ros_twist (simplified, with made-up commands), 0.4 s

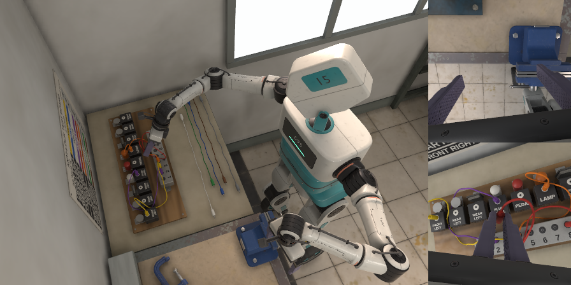R 652 -350 187, 48 -1 -88, -47 -85 -25, 13. L 399 300 280, 0 0 -100, 0 -100 0, 128. Base. Camera 742 540 1576, -22 -48 -85, -89 45 -2

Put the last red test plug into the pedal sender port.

right_twist: {linear: {x: 0.117, y: -0.124, z: -0.065}, angular: {x: -0.69, y: -0.50, z: 0.60}}
right_gripper: {position: 0.000}
left_twist: {linear: {x: 0.000, y: 0.000, z: 0.000}, angular: {x: 0.00, y: 0.00, z: 0.00}}
left_gripper: {position: 0.128}
cmd_vel: {linear: {x: 0.000, y: 0.000}, angular: {z: 0.000}}
